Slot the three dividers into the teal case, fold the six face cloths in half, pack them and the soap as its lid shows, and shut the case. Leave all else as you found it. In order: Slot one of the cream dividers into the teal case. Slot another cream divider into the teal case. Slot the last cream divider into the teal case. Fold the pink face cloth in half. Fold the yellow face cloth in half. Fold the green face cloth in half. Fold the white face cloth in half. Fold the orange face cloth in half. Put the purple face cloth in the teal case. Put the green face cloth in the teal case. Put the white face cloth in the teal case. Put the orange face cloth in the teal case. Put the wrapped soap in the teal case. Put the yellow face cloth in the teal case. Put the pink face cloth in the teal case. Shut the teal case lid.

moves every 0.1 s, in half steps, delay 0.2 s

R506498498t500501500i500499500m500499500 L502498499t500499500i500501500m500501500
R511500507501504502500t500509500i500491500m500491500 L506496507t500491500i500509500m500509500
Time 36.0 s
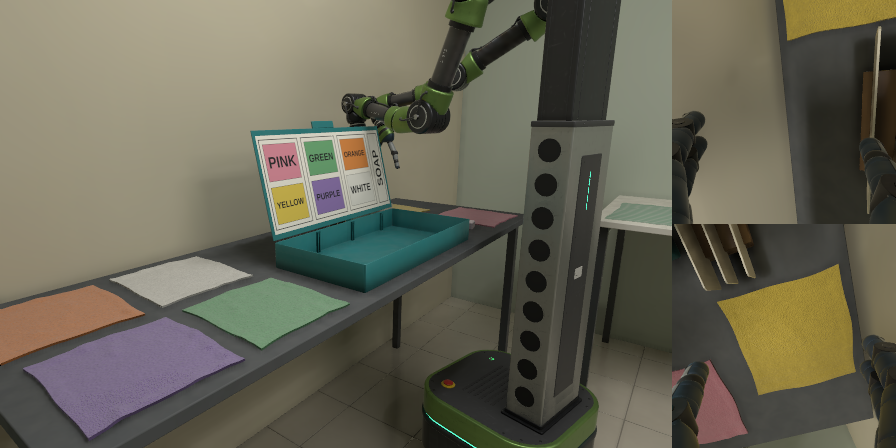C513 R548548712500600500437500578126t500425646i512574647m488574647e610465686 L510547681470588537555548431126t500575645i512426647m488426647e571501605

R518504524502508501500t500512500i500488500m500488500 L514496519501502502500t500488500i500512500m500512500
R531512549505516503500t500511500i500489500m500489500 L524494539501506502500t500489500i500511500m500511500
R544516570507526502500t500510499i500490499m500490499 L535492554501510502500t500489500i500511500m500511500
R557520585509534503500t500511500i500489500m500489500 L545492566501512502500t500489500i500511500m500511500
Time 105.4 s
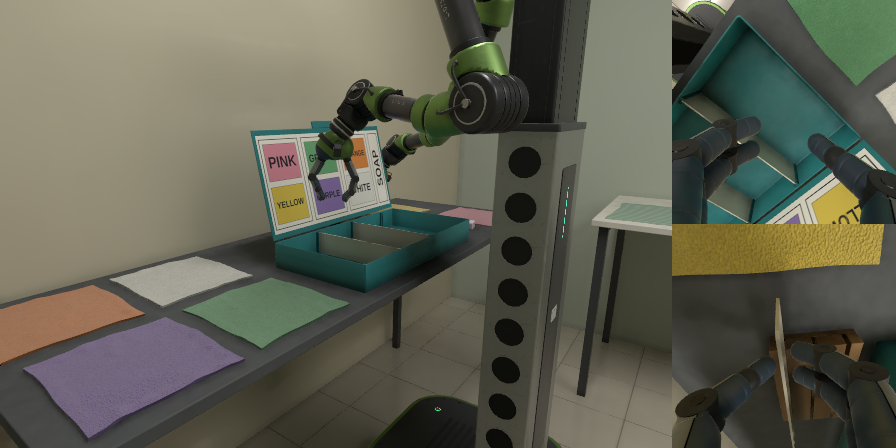C513 R534582683480595476577500436009t500487646i512513646m488513647e593499612 L498547525498600501400498501040t500529646i512472646m488472646e565495452

Rt500505500i500496500m500495500
R501496498t500501500i500496500m500499500
R501492498t500506497i500497499m500495498
R501486498500502500500t500518490i500488494m500487493
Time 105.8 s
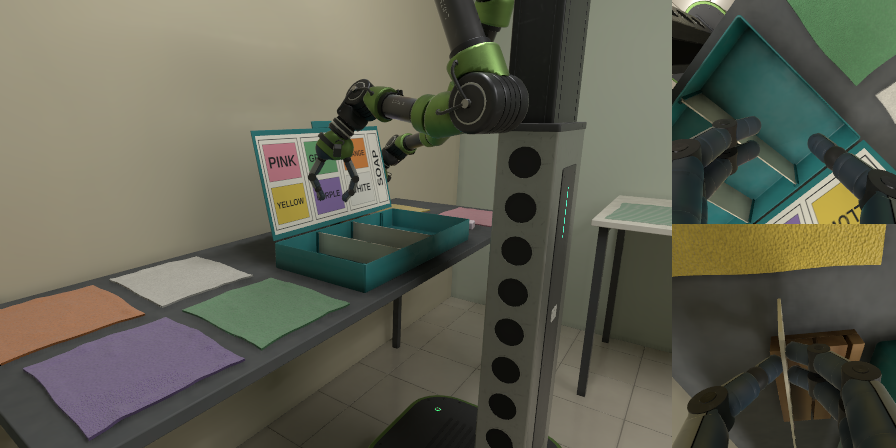C513 R534583683480595476577500436000t500492646i512509647m488509647e592499612 L498547525498600501400498501040t500529646i512472646m488472646e565495452

R500478500t500527483i500481490m500478489
R501470502t500529481i500478488m500476487
R502460506500498500500
R503448512500496500500m500476487
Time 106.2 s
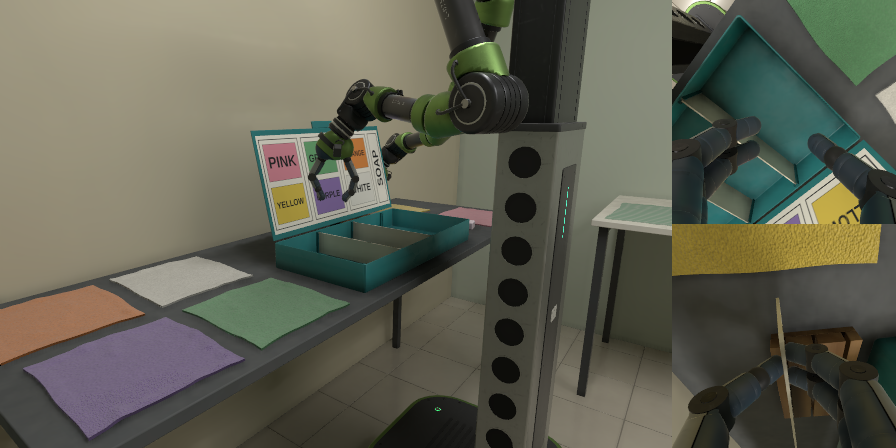C513 R534580683480595476577500436000t500494645i512508646m488508646e593500611 L498547525498600501400498501040t500529646i512472646m488472646e565495452

R513438523498496499500
R527430536498496499500
R541430548
R549434552500502500500
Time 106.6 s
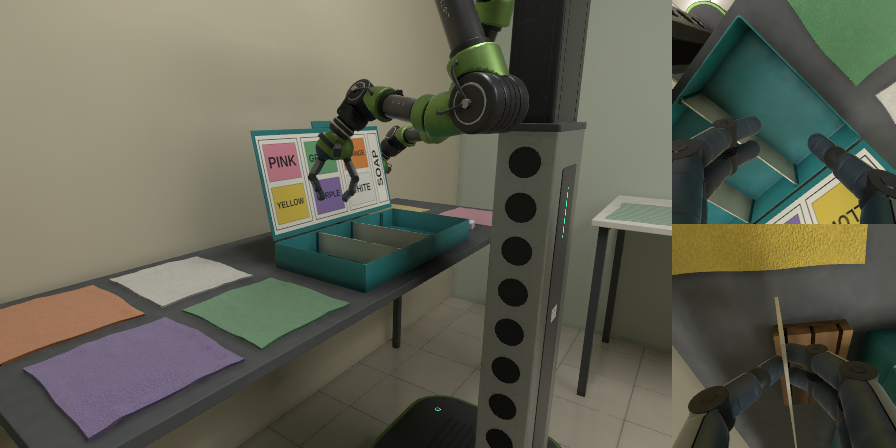C513 R535572686481595475578499437000t500494644i512507646m488508646e593499612 L498547525498600501400498501040t500529646i512472646m488472646e565495452

R554444555506508505500
R558454554513514509500
R559468545519518513500
R558476533522522517500
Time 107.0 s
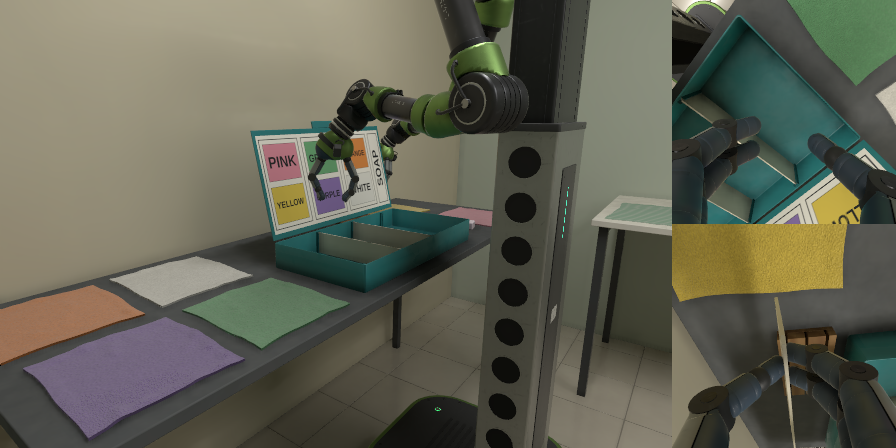C513 R543561695479595477576501436000t500494644i512508646m488508646e596498615 L498547525498600501400498501040t500529646i512472646m488472646e566495452

R555484523522522518500
R554488513522522518500
R550490508522522518500
R547490505522524518500
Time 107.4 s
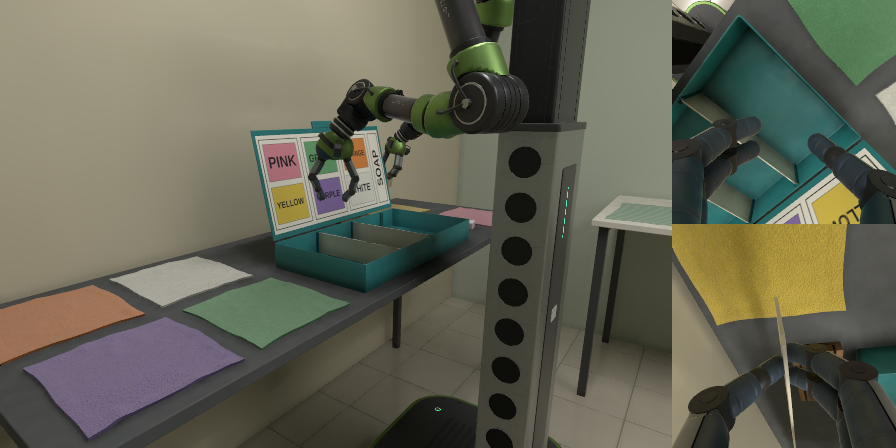C513 R553557702468595492567516428000t500494644i512507646m488508646e602502608 L499547525498600501400498501040t500529646i512472646m488472646e566495452

R542490500522524517500t500527483m500476486
R539490497522524517500
R533492492522524518500
R530496489520524519500
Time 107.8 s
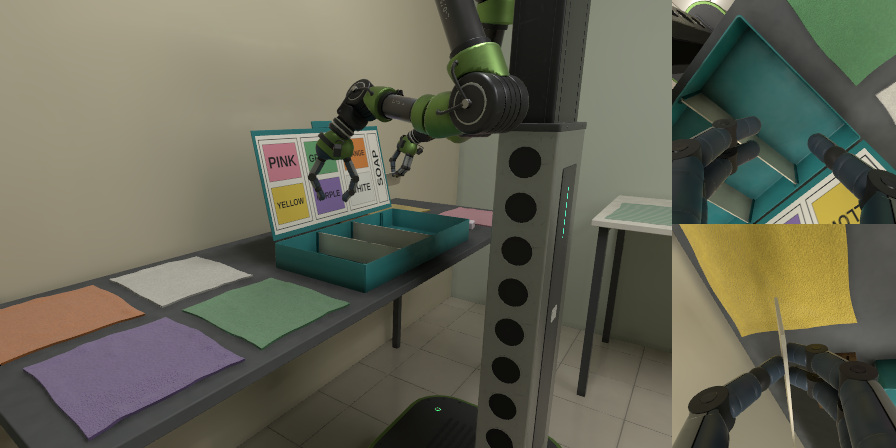C513 R560555703459591510554533422000t500494644i512507646m488508646e606505598 L498547525498600501400498501040t500529646i512472646m488472646e565495452

R529500485520526517500
R530502483517528516500
R533502484515530516500
R535502485515532514500
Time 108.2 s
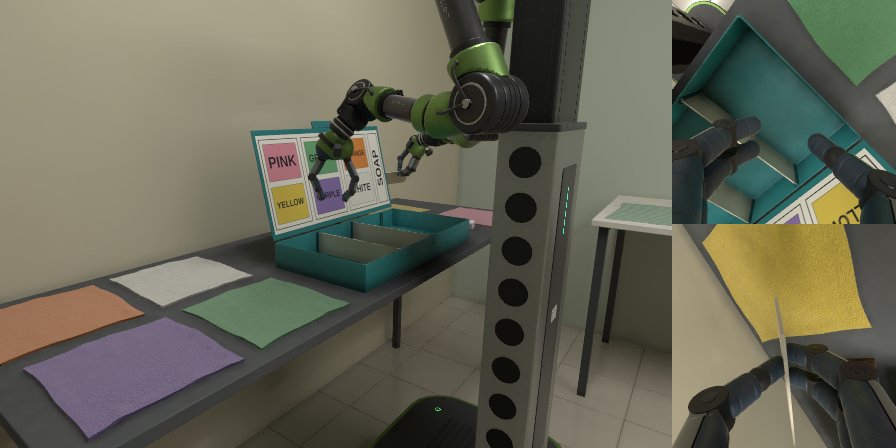C513 R565555702453585525540546421000t500494644i512507646m488508646e607506589 L499547525498600501400498501040t500529646i512472646m488472646e565495452

R538498487512532513500
R540496488512532513500
R541492492512532511500
R542490494512534511500
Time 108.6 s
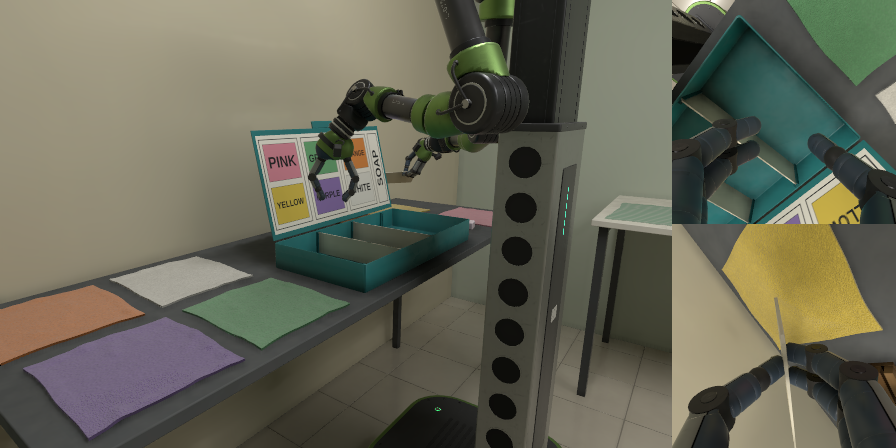C513 R572555700452577542519556419000t500494644i512507646m488508646e609507577 L499547525498600501400498501040t500529646i512472646m488472646e565495452

R538486495511534509500
R531486491509534510500
R516486483507534510500
R504490472503534512500
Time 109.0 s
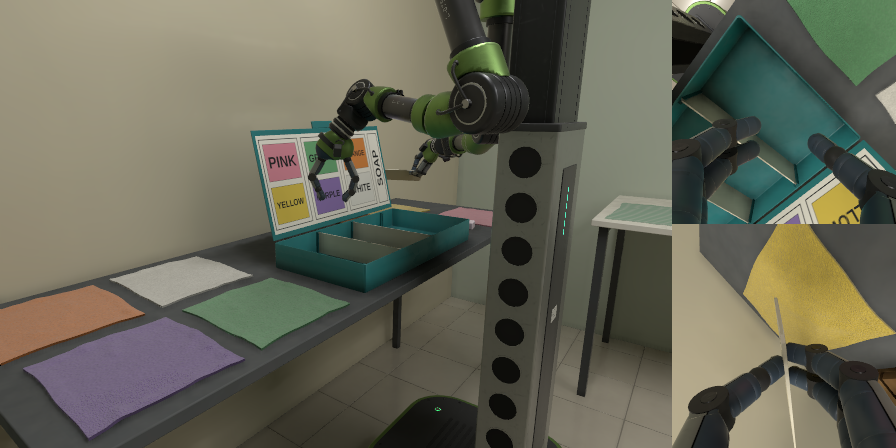C513 R579553700457571556499562422000t500494644i512507646m488508646e609507569 L499547525498600501400498501040t500529646i512472646m488472646e565495452

R495496462497534511500
R491502455493534511500
R490508453486532508500
R495514456481532508500
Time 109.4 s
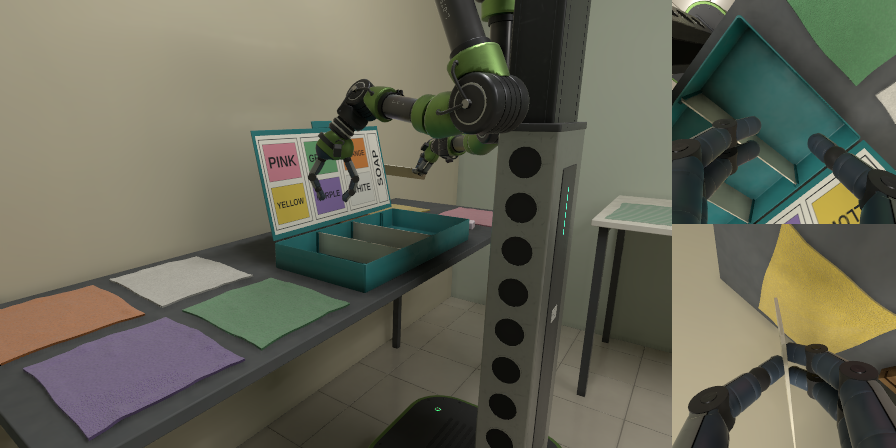C513 R580552695465567565479562425000t500494644i512507646m488508646e612506562 L499547525498600501400498501040t500529646i512472646m488472646e565495452

R503516462479530506500
R511518467477528507500
R513516473476526505500t500526484i500478488m500475486
R511514474475526505500
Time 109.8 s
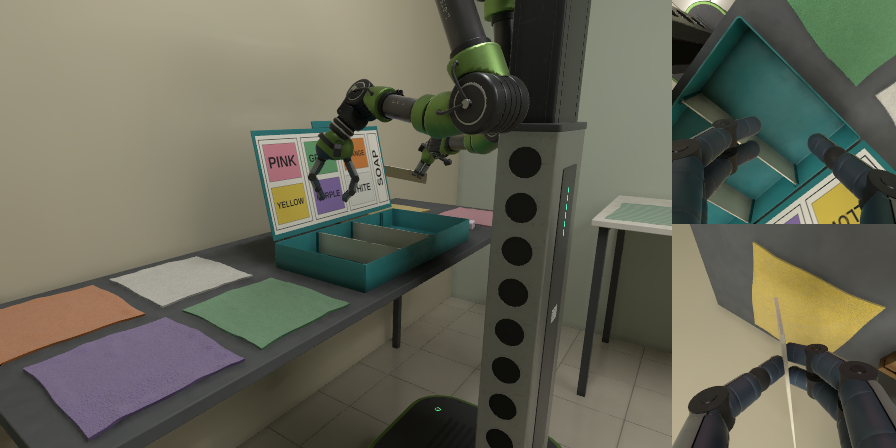C513 R579554688474573564462553424000t500494644i512507646m488508646e615505559 L499547525498600501400498501040t500529646i512472646m488472646e565495452

R507514473473524506500
R500512471471522507500
R495512470469518507500
R489510470466514506500
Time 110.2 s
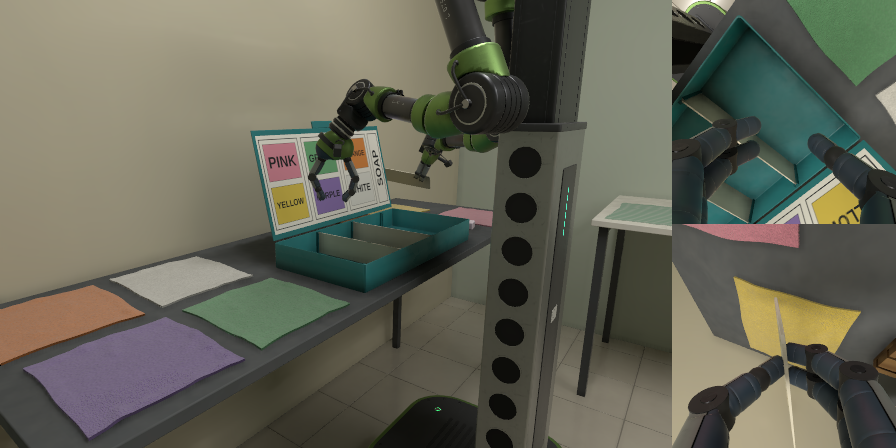C513 R581557683481581555448539424000t500494644i512507646m488508646e616506561 L499547525498600501400498501040t500529646i512472646m488472646e565495452

R483506470467512508500
R476502469465510508500
R469496472465508510500
R467490474465506510500
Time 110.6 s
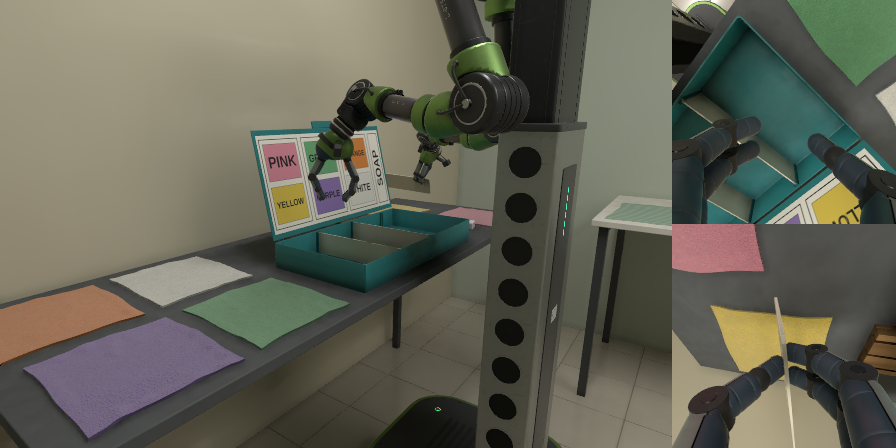C513 R579559677482590540440522423000t500494644i512507646m488508646e615506564 L499547525498600501400498501040t500529646i512472646m488472646e565495452

R471488479471502509500
R477488486477500507500
R485490492
hold
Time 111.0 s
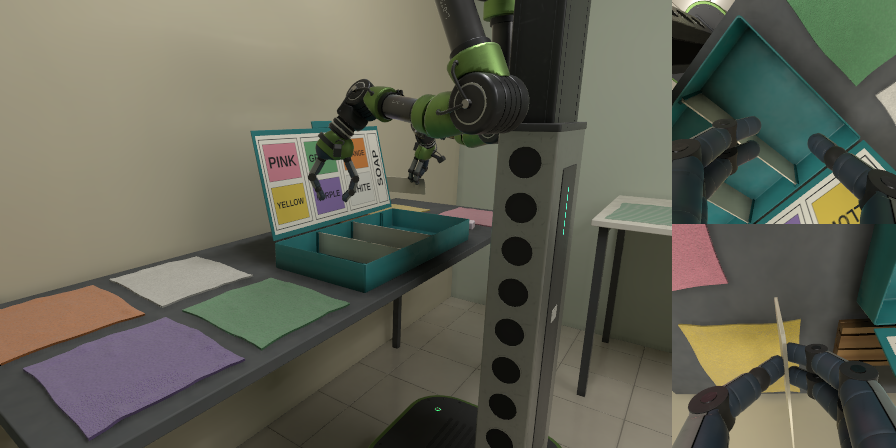C513 R574558673478595523437504422000t500494644i512507646m488508646e612507569 L498547525498600501400498501040t500529646i512472646m488472646e565495452

hold
hold
hold
B493500500
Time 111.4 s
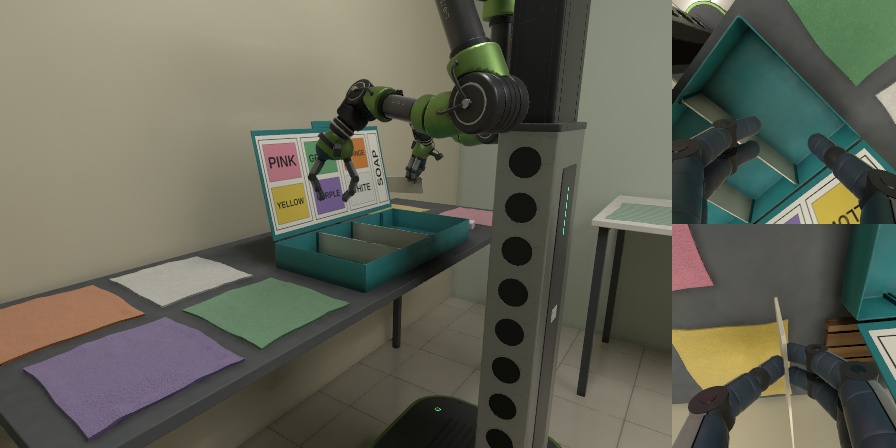C513 R572557672477595519437500422000t500494644i512507646m488508646e612507570 L498547525498600501400498501040t500529646i512472646m488472646e565495452

B481500500
B468501500
B456501500
B446501499
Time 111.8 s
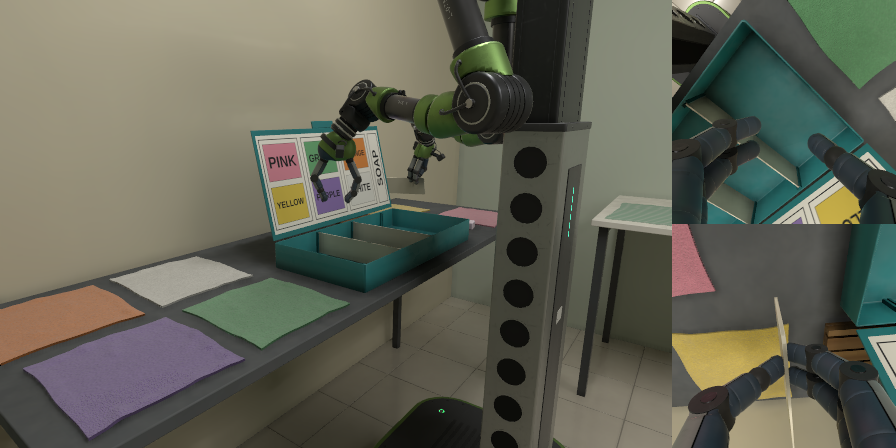C513 R576558669477595519437500422000t500494644i512507646m488508646e617507565 L503547522498600501400498501040t500529646i512472646m488472646e571495448

B440501499
B437501500
B437501500
B440501500
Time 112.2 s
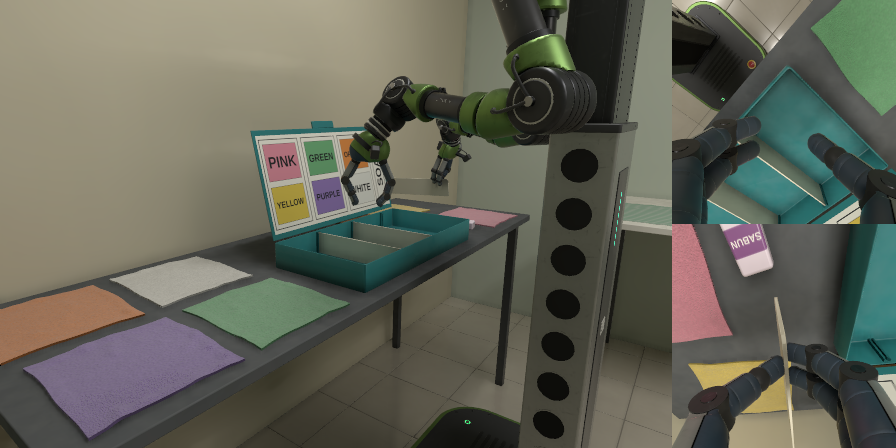C513 R597557652476595519437500422000t500494644i512507646m488508646e637507550 L524547504497600502400497501040t500529646i512472646m488472646e590495432

B446501499
B454500499
B464500500
Rt500525485i500477487m500475485 B477500500
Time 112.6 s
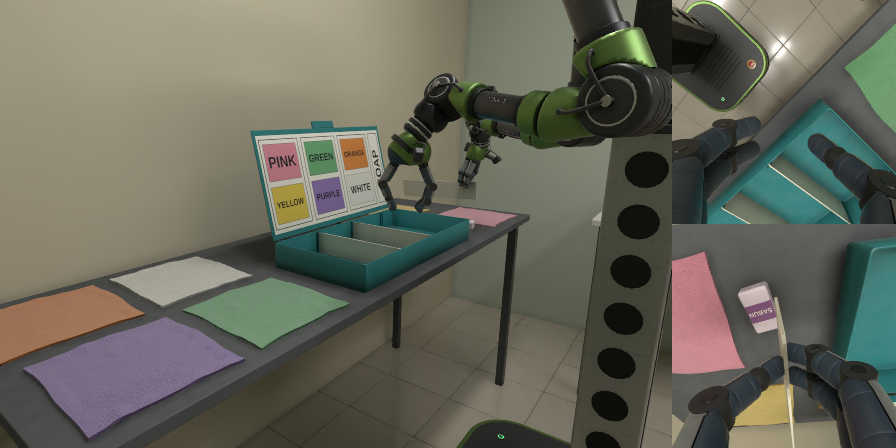C513 R616557637476595520437500422000t500494644i512507646m488508646e655507535 L542547490497600502400497501040t500529646i512472646m488472646e608495418

B490501500
B499508500
B502521500
B503535500
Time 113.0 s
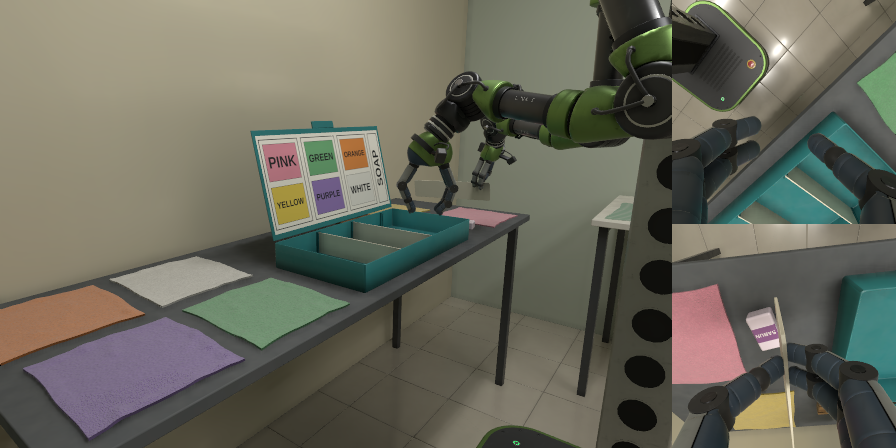C513 R620557633476595519437500422000t500494644i512507646m488508646e659507531 L546547486497600502400497501040t500529646i512472646m488472646e612496413

B502546500
B502554500
B502559500
B502558500
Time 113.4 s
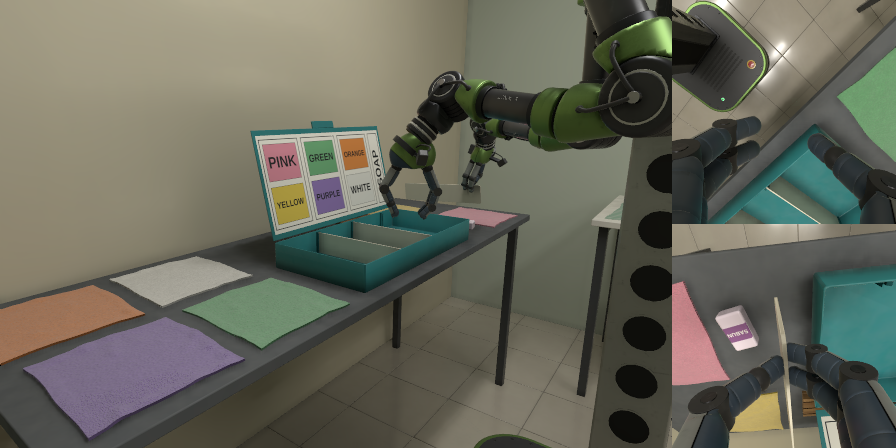C513 R607557619477595519437500422000t500494644i512507646m488508646e647507517 L533547472498600501400498501040t500529646i512472646m488472646e601495400

B502552500
B502543500
B502531500
B501517500
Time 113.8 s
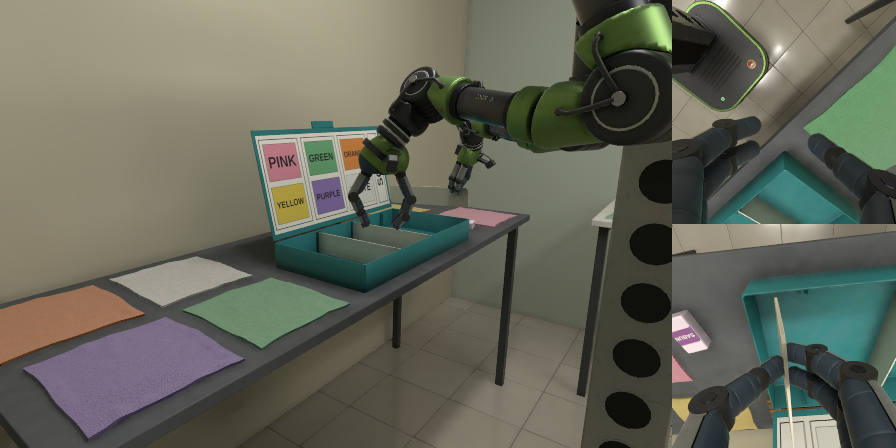C513 R592557601477595520437501422000t500494644i512507646m488508646e632507500 L518547454498600502400498501040t500529646i512472646m488472646e585495382

hold
hold
hold
hold
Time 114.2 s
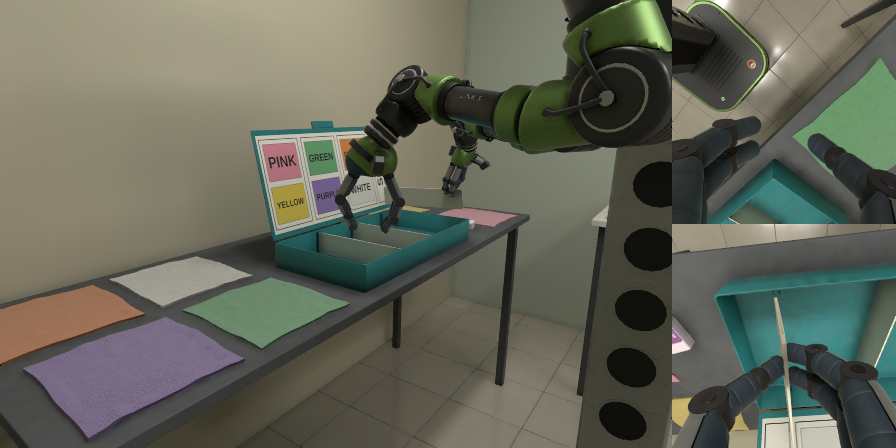C513 R590557599477595519437500422000t500494644i512507646m488508646e629507497 L516547452498600502400498501040t500529646i512472646m488472646e582496379

hold
hold
R497500497499500502500
R500506500498498507500
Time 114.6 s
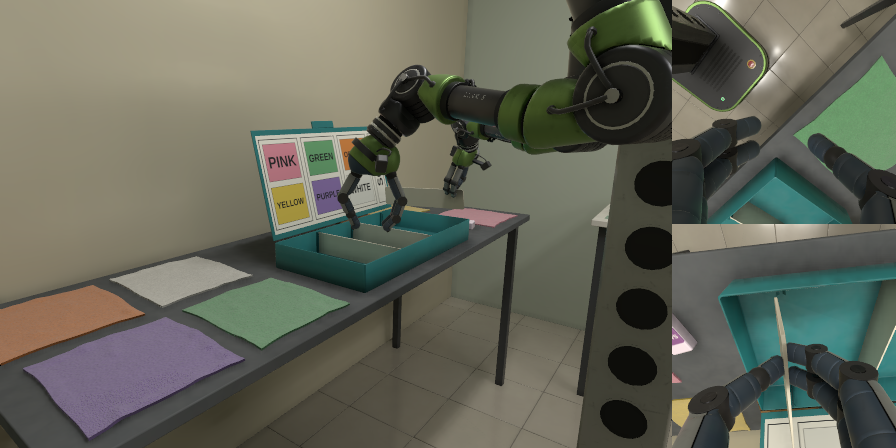C513 R590557599477595519437500422000t500494644i512507646m488508646e629507497 L516547452498600501400498501040t500529646i512472646m488472646e582495379

R499514504495496512500
R498520507494496516500
R495524506496498514500
R495526504497498511500
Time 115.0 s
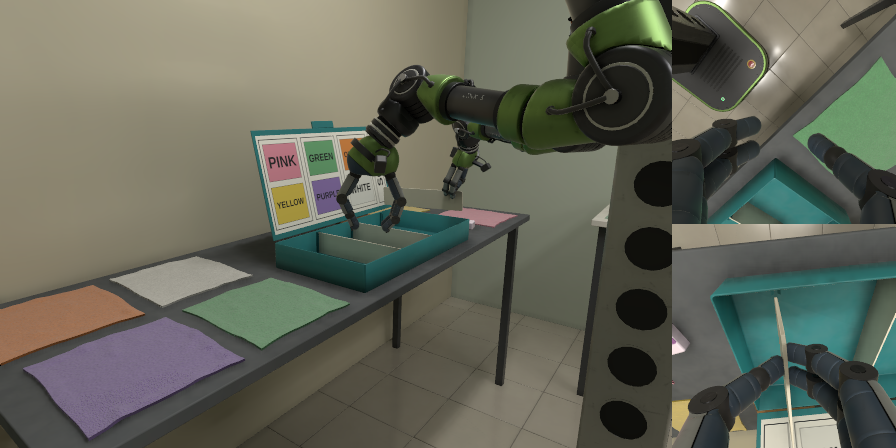C513 R589559599471594517438495421000t500494644i512507646m488508646e629507497 L516547452498600501400498501040t500529646i512472646m488472646e582495379

R494524502
R496522501
R498516501
R499512502
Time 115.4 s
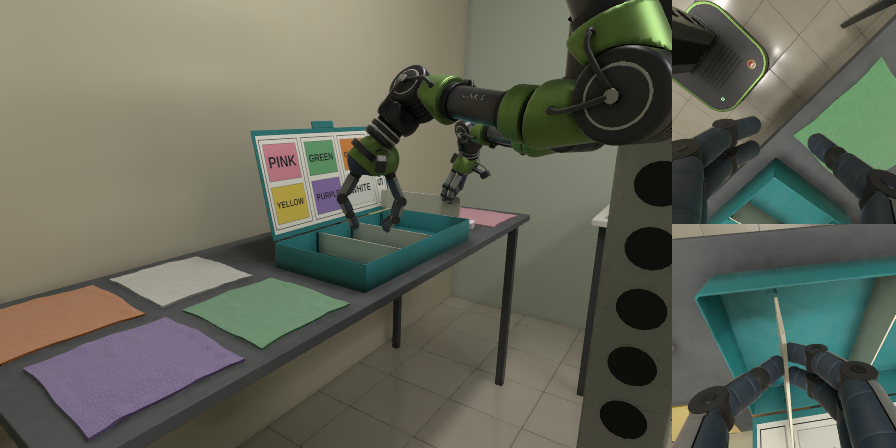C513 R588564600466593515440491421000t500494644i512507646m488508646e628507498 L516547452498600501400498501040t500529646i512472646m488472646e582495379

hold
hold
hold
hold
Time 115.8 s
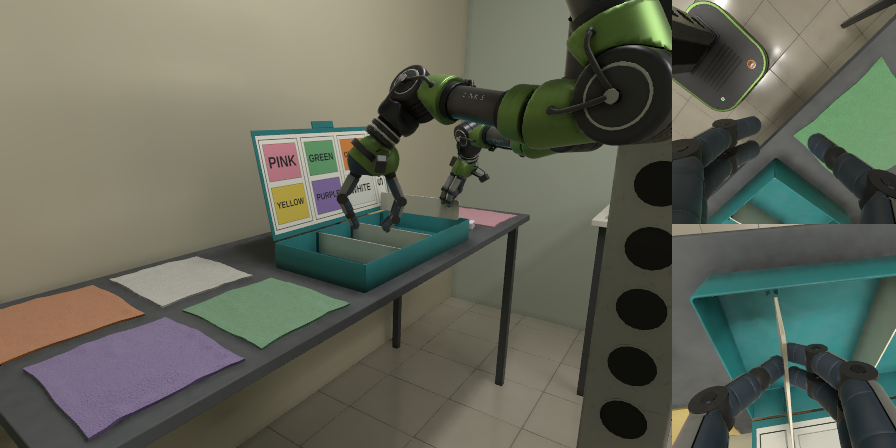C513 R588565601466593515440491421000t500494644i512507646m488508646e628507498 L516547452498600501400498501040t500529646i512472646m488472646e582495379

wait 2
R503500497
Rt500524486m500474485
hold
R500498500
hold
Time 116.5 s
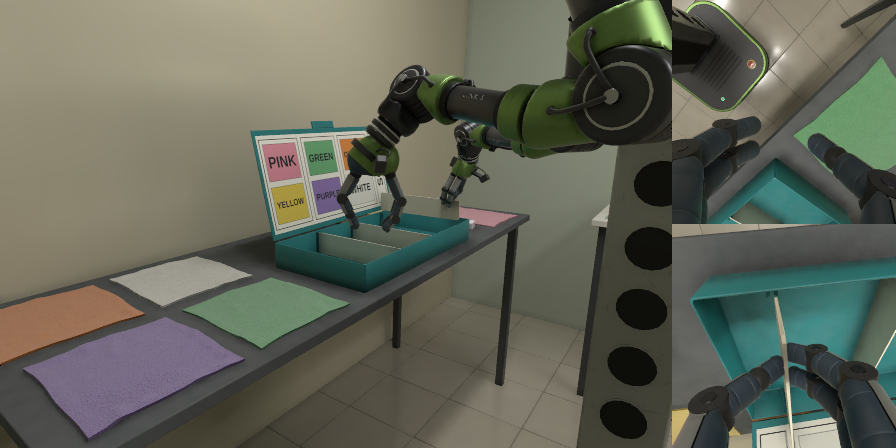C513 R588566600466593515440491421000t500494644i512507646m488507646e628507498 L516547452498600501400498501040t500529646i512472646m488472646e582495379

hold
R502502501
R503504503
R503510503
R502514501
R502516499
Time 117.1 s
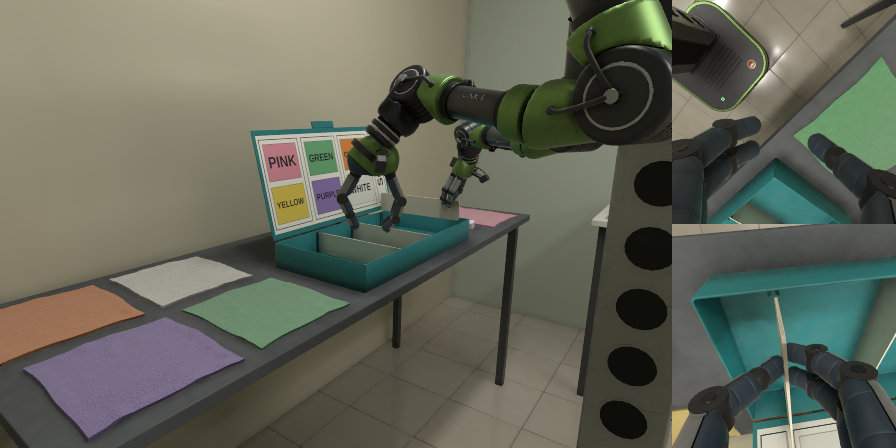C513 R588566601466593515440491421000t500494644i512507646m488507646e628507499 L516547452498600501400498501040t500529646i512472646m488472646e582495379

R502518499
R502520499
R502524499
R500526500
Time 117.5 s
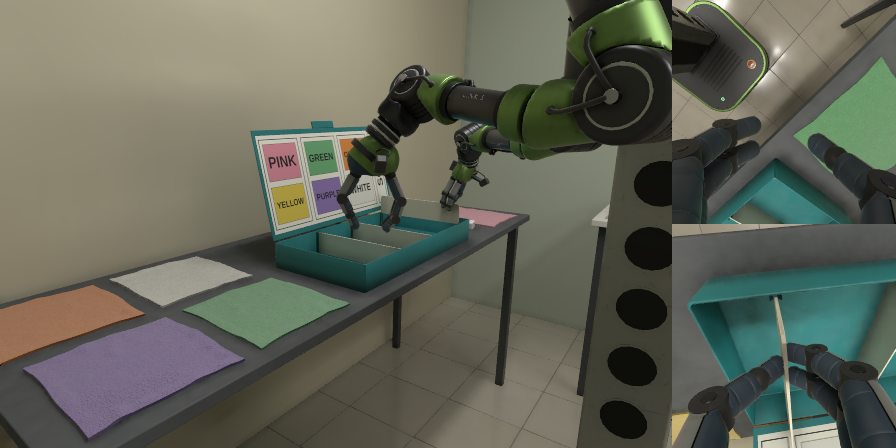C513 R588570601466593515440491421000t500494644i512507646m488507646e628507499 L516547452498600501400498501040t500529646i512472646m488472646e582495379

R499528498
R499530498
R499532498
R502532499
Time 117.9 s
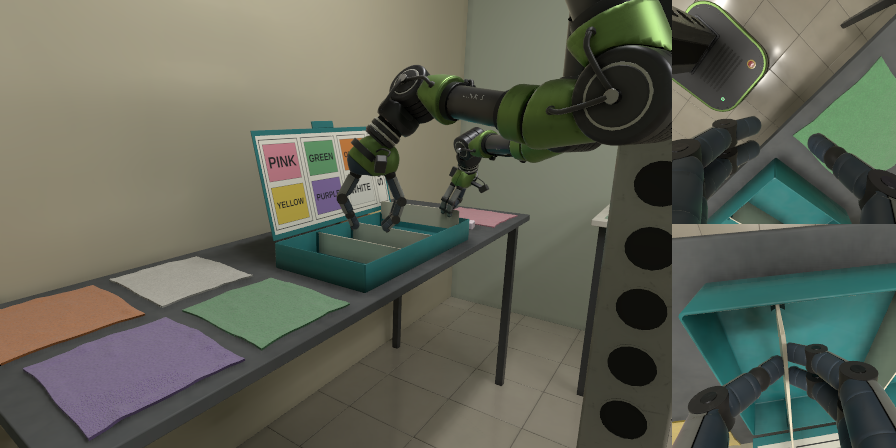C513 R588575601466593515440491421000t500494644i512507646m488507646e627507500 L516547452498600501400498501040t500529646i512472646m488472646e582495379

R502530499
R502528499
R500524500
R501520498
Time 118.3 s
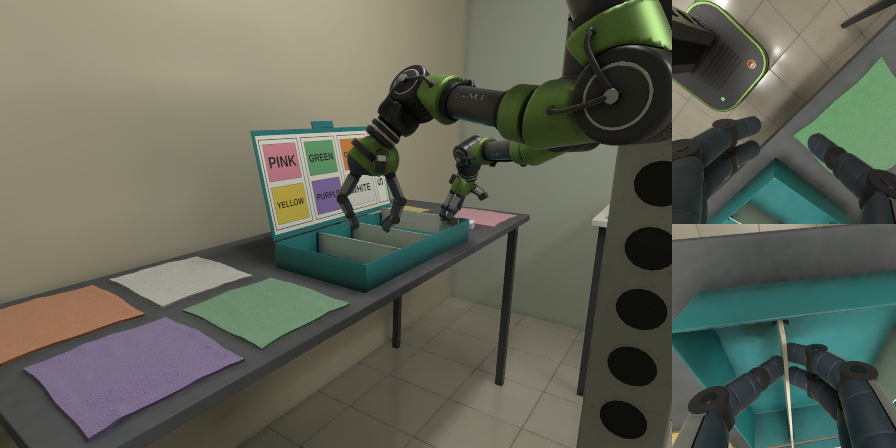C513 R588580601466593515440491421000t500494644i512507646m488507646e627507501 L516547452498600501400498501040t500529646i512472646m488472646e582495379

R500516500
R501512498
R502510499
R501506498
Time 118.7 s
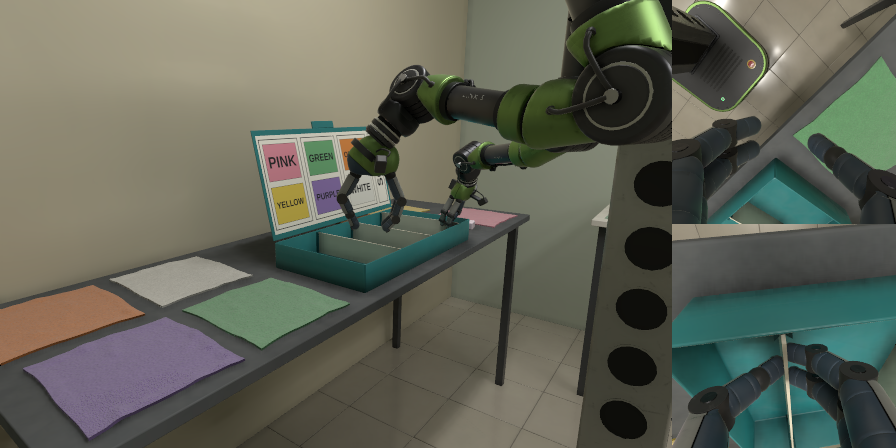C513 R588584601466593515440491421000t500494644i512507646m488507646e627507502 L516547452498600501400498501040t500529646i512472646m488472646e582495379

R502506499
hold
hold
hold
R499500498t500512494i500487494m500486493
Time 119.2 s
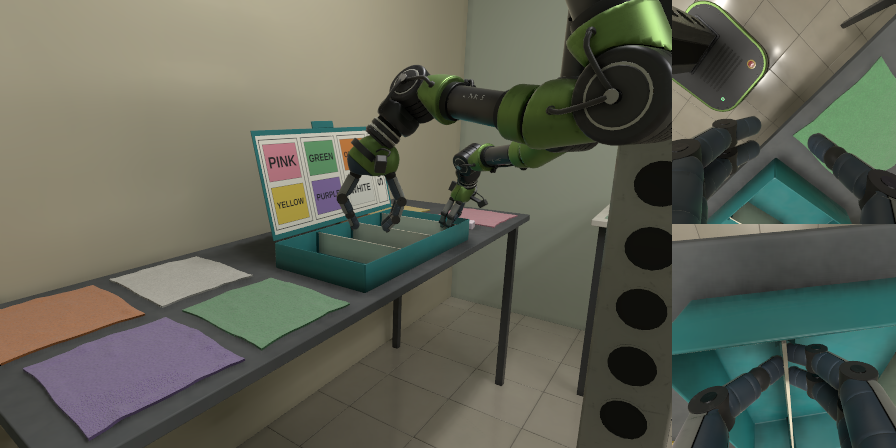C513 R588585601466593515440491421000t500493645i512507646m488508646e627507502 L516547452498600502400498501040t500529646i512472646m488472646e582495379

Rt500501500i500499500m500499500
R499498498t500499500i500501500m500501500
Rt500498500i500503500m500503500
R502498499t500497499i500503499m500503499 L498500501504494499500
R502494499498500499500t500492500i500508500m500507500 L494498502508486498500
R500488500t500491500 L491498505513474496500
R500480500i500505501 L488498508519466494500
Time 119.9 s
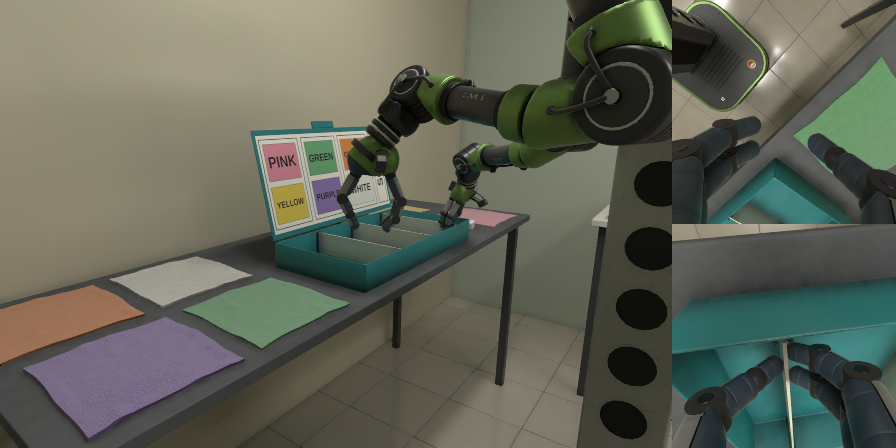C513 R588584601466593515440491421004t500490645i512511646m488511646e627507502 L515547452498600503400498499040t500529646i512472646m488472646e583496380

R500476500498500501500t500497501 L486500510521462494500
R500474500498500501500t500495501i500504501m500505500 L484500509522460491500
R500474500t500489500i500511500m500512500 L484500511522460491500
R500474500m500511500 L484498509522460491500
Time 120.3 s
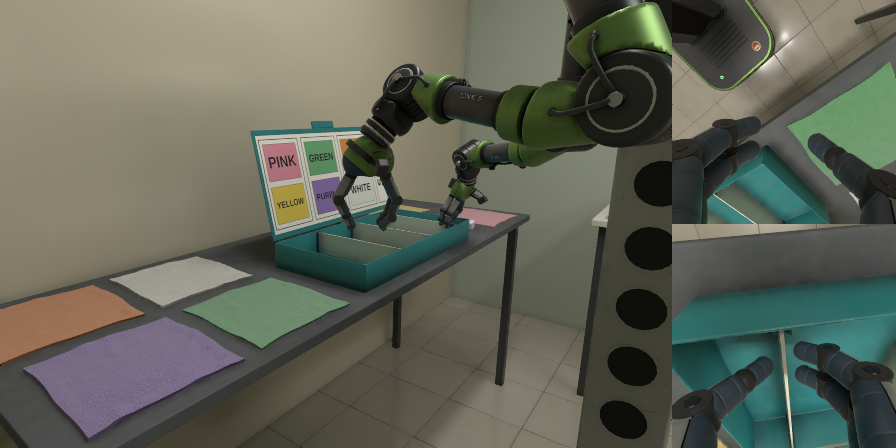C513 R588582601467593514439490421017t500482645i512517646m488516647e627507502 L514547454500599512402502483040t500529646i512472646m488472646e584496382

R500474500t500493500 L484500511523460493500
R500474500 L484500511521460494500
R499474498502498499500 L486500510521460492500
R499476498504498501500 L485500513522460491500
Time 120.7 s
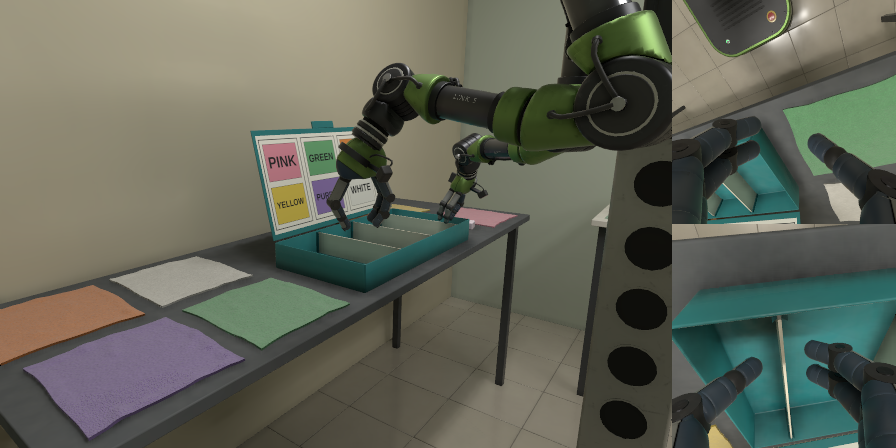C513 R588577601467593513439490421038t500472645i512527646m488528647e627507501 L510547456500596527410512458040t500529646i512472646m488472646e587498388

R498478499506498500500 L485500513522460491500
R496478501509498502500 L485500513522460491500
R492476500511496501500 L485498513522460491500
R489476499512494499500 L485498513522460491500
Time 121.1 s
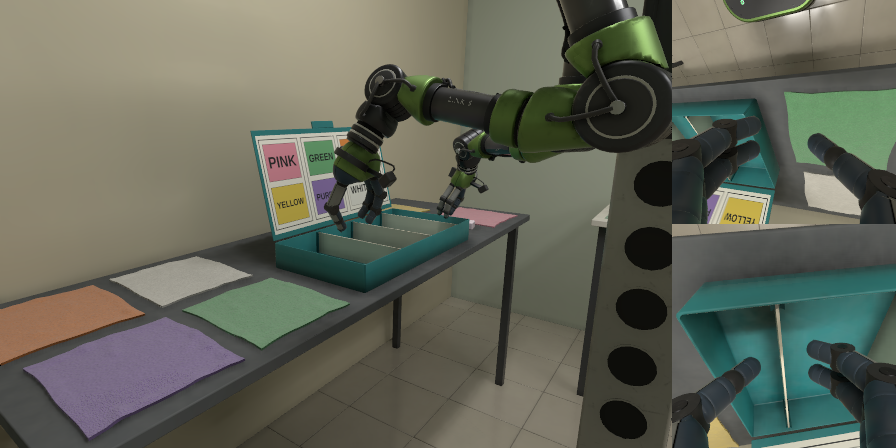C513 R588573601467593515440492420039t500471646i512528646m488528647e628507499 L508547459497592539424523440040t500529646i512472646m488472646e587498391

R487476498514490498500 L486500515522460491500
R484478496518488497500 L486500515521460492500
R482476497520486498500 L484500515521460492500
R478476496524484495500 L484500515521460492500
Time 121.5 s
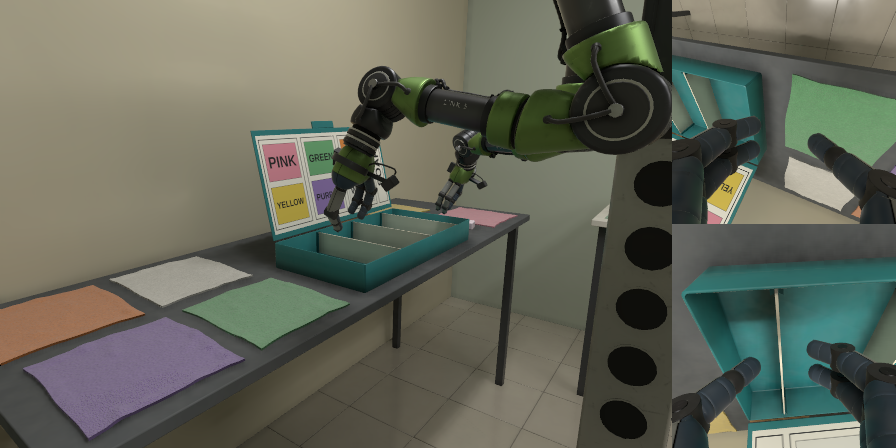C513 R586569602467592521444498417039t500471646i512528646m488528647e629507497 L505547462491586549441535427040t500529646i512472646m488472646e587499393

R475476495524482495500 L484500517522460489500
R474476495525478495500 L484500517522462489500
R471478494528476496500 L485500519522462489500
R469476493530474495500 L487500519522460489500
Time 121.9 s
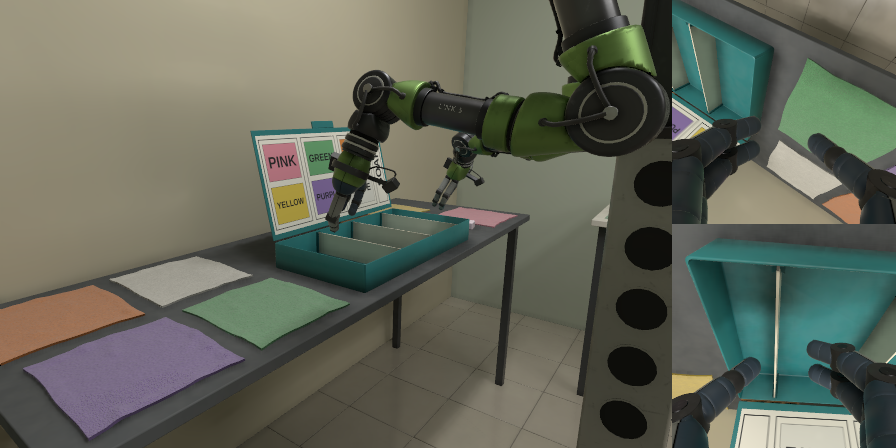C513 R582565601467590530452511413039t500471646i512528646m488528647e632506493 L502547465482580557462548421040t500529646i512472646m488472646e586500395

R464476492532472495500 L485498519522460489500
R464476490532470495500 L485498519520460490500
R460478491530468495500 L485498519519460488500
R459478489530466495500 L485500521519460488500
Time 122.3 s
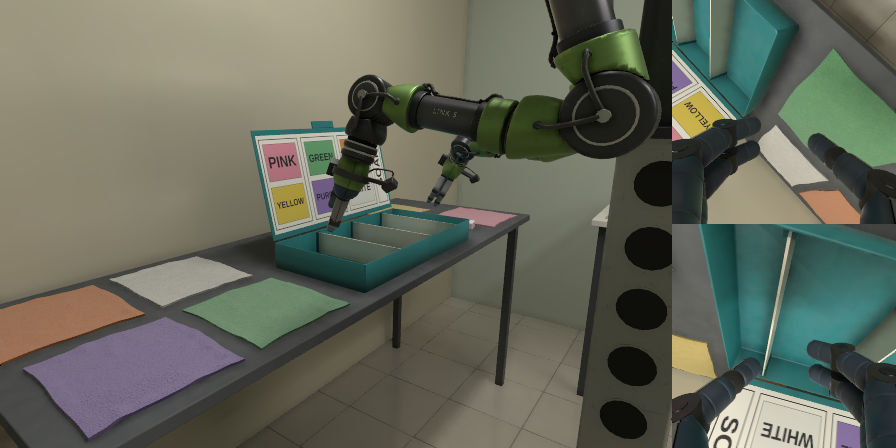C513 R576561601464585540467529410039t500471646i512528646m488528647e635506489 L499546469473574562485560421040t500529646i512472646m488472646e585501396

R459478487529466493500 L485500521521460487500
R458478485529464493500 L485500521519462488500
R456480486527464494500 L486498523519462486500
R458482483528462496500 L488498522519462486500
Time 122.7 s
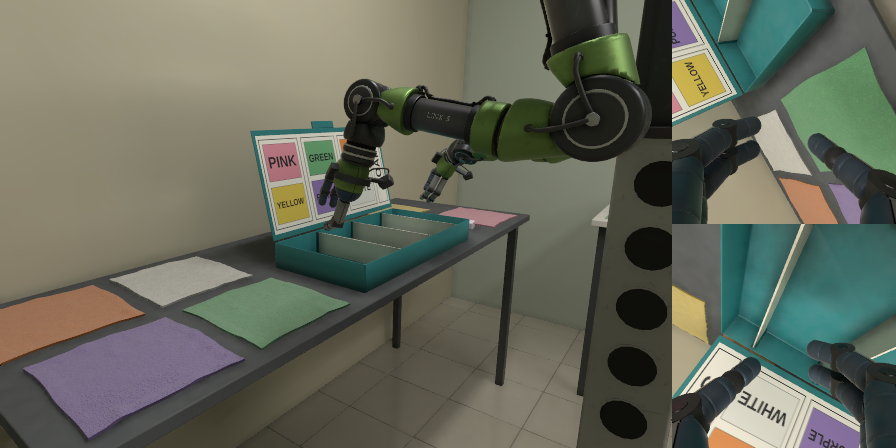C513 R569557599459578547486545412039t500471646i512528646m488528647e637505487 L496546472463569562508569428040t500529646i512472646m488472646e582502397

R457482481525462495500 L488500522519460486500
R459482481524462495500 L488500522519460486500
R464484484518468497500 L489498520515466487500
R473488485512476497500 L490498515512474490500
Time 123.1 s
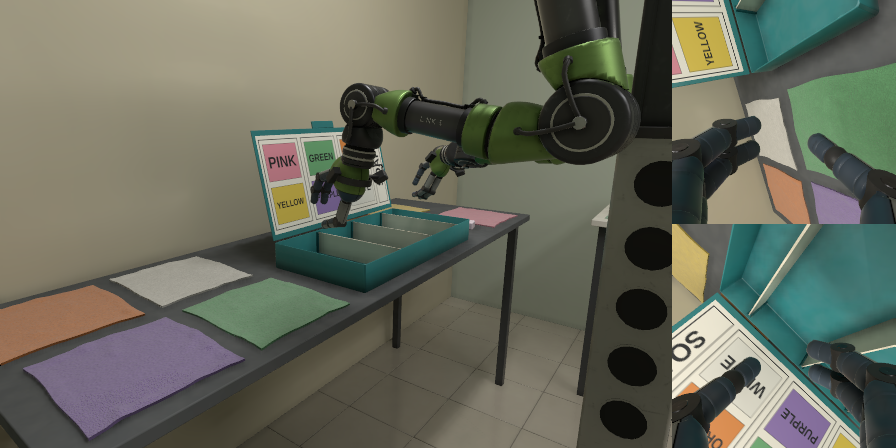C513 R562554597452573549505558419039t500471646i512528646m488528647e638505486 L493546476455566560527574439040t500529646i512472646m488472646e580502398

R479494485508480498500 L493500511510480493500
R481492485508482498500 L493500511510480493500
R476488482512478497500 L492498515512474490500
R470486477513472496500 L491498519515468487500
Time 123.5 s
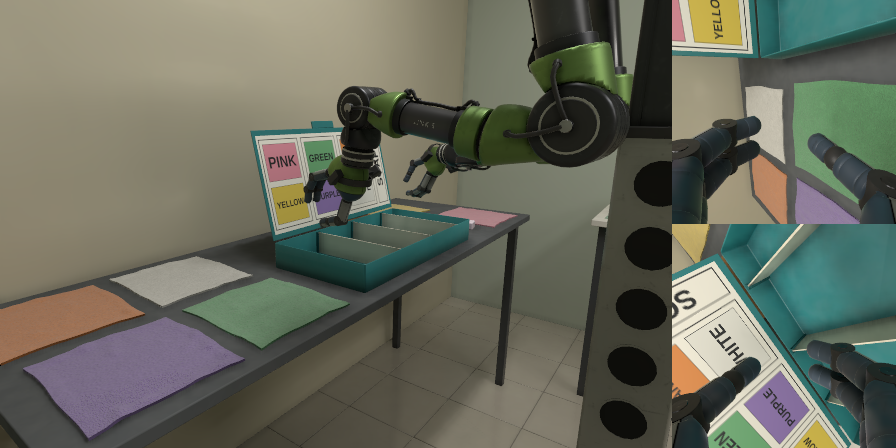C513 R555552594446570546521565427039t500471646i512528646m488528647e638505486 L491546479448564557543577453040t500529646i512472646m488472646e577503400

R469488472515466494500 L490498524516464483500
R469490467513464494500 L491498526518462482500
R472490462512464492500 L490498530517462480500
R473490458510464491500 L492498529515462481500
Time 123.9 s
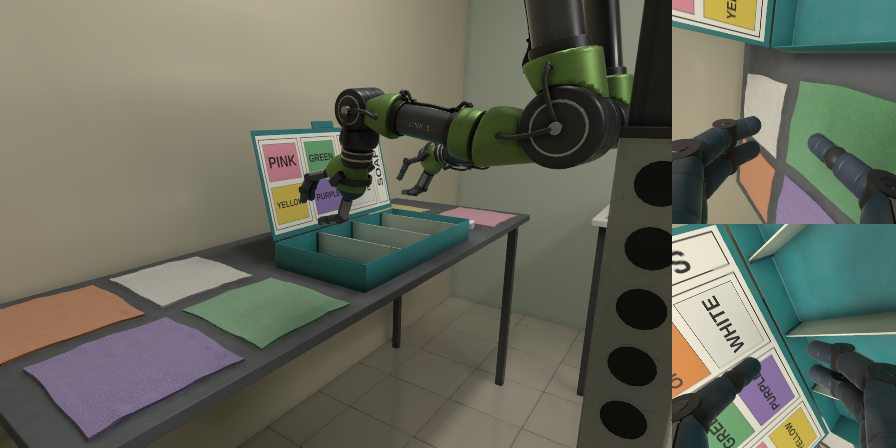C513 R550550590441569542535569436039t500471646i512528646m488528647e638505486 L489546483443564551557576469040t500529646i512472646m488472646e574504402

R473492452509462489500 L495498531515462479500
R476492447509460489500 L495496531515462479500
R476494440509458487500 L495496533514462477500
R477492436508458485500 L496496535514462477500
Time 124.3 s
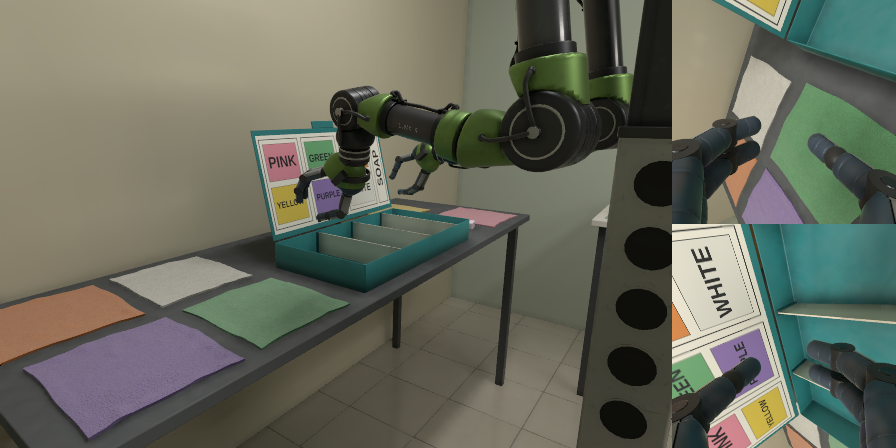C513 R545548582437570533551570450039t500471646i512528646m488528647e638505486 L487546488439567543570570491040t500529646i512472646m488472646e569506405

R478492432506458486500 L498498534512464476500
R479492429506458484500 L498498534512464476500
R480492427506458484500 L499496534512466476500
R482492426505456482500 L499496534510466476500
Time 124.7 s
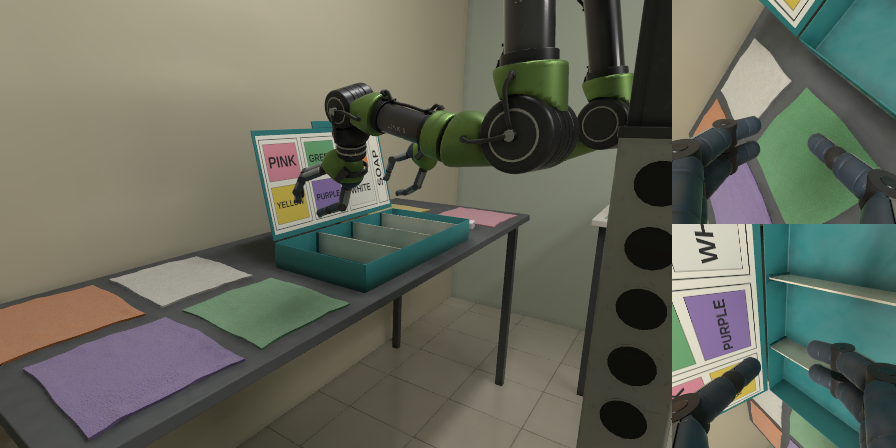C513 R541548572436574522566567466039t500471646i512528646m488528647e639505485 L487546493440571536578561510040t500529646i512472646m488472646e565507409

R484492425505456482500 L501496531510468476500
R484494424505456482500 L501496531507468475500
R486494423505458482500 L501498531507470475500
R486494423507458481500 L501496531505470475500
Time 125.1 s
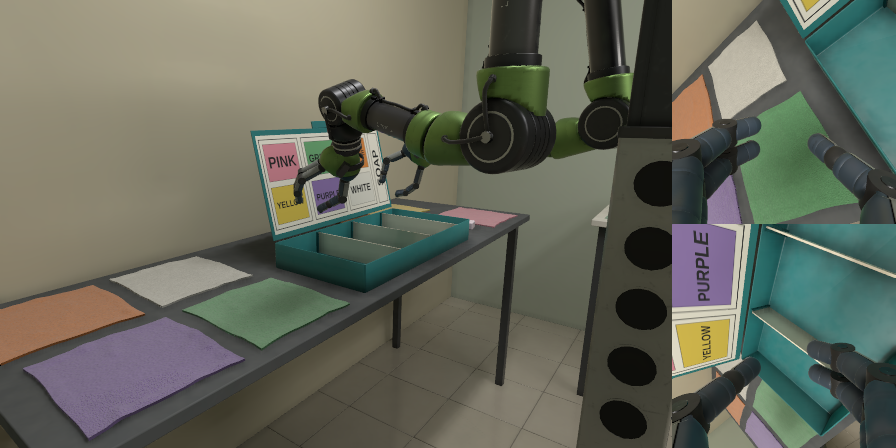C513 R538546558441580507580559490039t500471646i512528646m488528647e641505487 L486546499445579527582547533040t500529646i512472646m488472646e559507415

R486494423507458481500 L500496529505472475500
R486494423507458481500 L502496529503472476500
R487494422507458481500 L502496527503474476500
R488494424507458481500 L504498528501474475500
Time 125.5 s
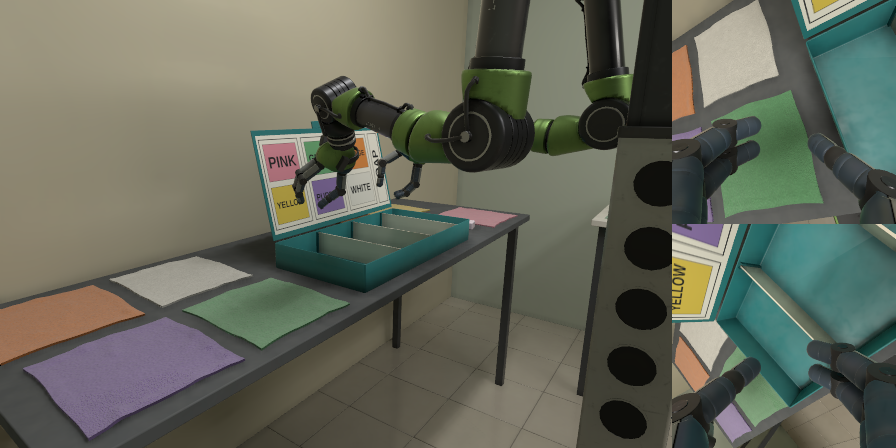C513 R535546544450587497586550513039t500471646i512528646m488528647e641505490 L486545505453586520581533549040t500529646i512472646m488472646e554507421

R490494424508458479500 L504498526501474475500
R490494424508458479500 L502496527501474475500
R489496422509460481500 L502496527500476477500
R489498422509460481500 L502496527499476475500
